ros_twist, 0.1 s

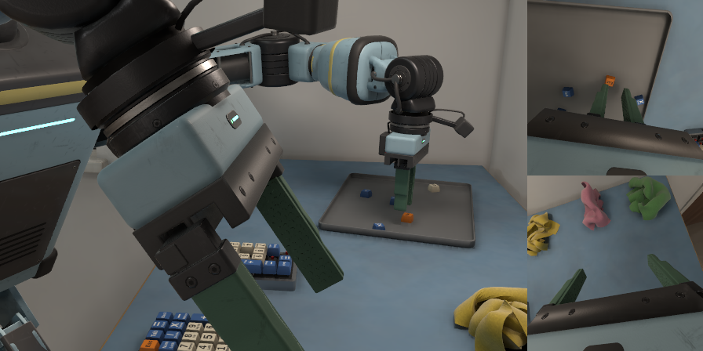R 690 -207 209, 52 22 -83, 39 -92 1, 110. L 523 474 44, 0 0 -100, 7 -100 0, 25. Base. Camera 805 -443 363, -50 82 -28, 85 52 1

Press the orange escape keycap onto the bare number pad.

right_twist: {linear: {x: 0.000, y: 0.000, z: 0.000}, angular: {x: 0.00, y: 0.00, z: 0.00}}
right_gripper: {position: 0.110}
left_twist: {linear: {x: 0.012, y: 0.020, z: -0.015}, angular: {x: 0.00, y: 0.00, z: 0.00}}
left_gripper: {position: 0.025}
cmd_vel: {linear: {x: 0.000, y: 0.000}, angular: {z: 0.00}}
